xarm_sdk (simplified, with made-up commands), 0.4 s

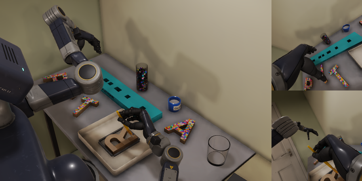R 433 34 184, -45 89 -10, 74 43 52, 4, tips 16 35 125, 21 55 127, 4 53 124, -12 50 121, -28 50 109. L 526 363 270, 0 0 -100, -100 0 0, 96, tips 15 12 123, 21 -106 124, 4 -106 125, -13 -107 122, -28 -104 102. Base. Camera -89 -632 926, 53 60 -59, 73 -68 -2
right.set_servo_cartesian([433.0, 34.3, 183.6, 100.9, -58.1, -162.4])
right.set_gripper_position(32)
right.move_thumb(15.9, 35.4, 124.7)
right.move_index(20.7, 55.0, 126.5)
right.move_middle(3.6, 53.0, 124.4)
right.move_ring(-12.1, 49.8, 121.2)
right.move_little(-27.7, 50.0, 108.7)
left.set_servo_cartesian([526.0, 362.8, 269.5, 179.9, 0.1, -90.0])
left.set_gripper_position(850)
left.move_thumb(15.1, 12.0, 123.1)
left.move_index(21.1, -105.7, 124.2)
left.move_middle(4.0, -106.2, 125.3)
left.move_ring(-12.5, -106.9, 121.6)
left.move_little(-28.1, -104.4, 102.2)
base.move(0.0, 0.0, 0.0)

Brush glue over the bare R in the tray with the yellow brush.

right.set_servo_cartesian([457.8, 49.3, 170.2, 99.8, -58.0, -174.5])
right.set_gripper_position(0)
right.move_thumb(16.5, 52.5, 118.8)
right.move_index(20.1, 44.4, 122.6)
right.move_middle(3.9, 49.8, 122.9)
right.move_ring(-11.8, 48.1, 120.4)
left.set_servo_cartesian([526.0, 362.9, 269.5, 180.0, 0.0, -90.0])
base.move(-0.2, 0.3, 0.0)
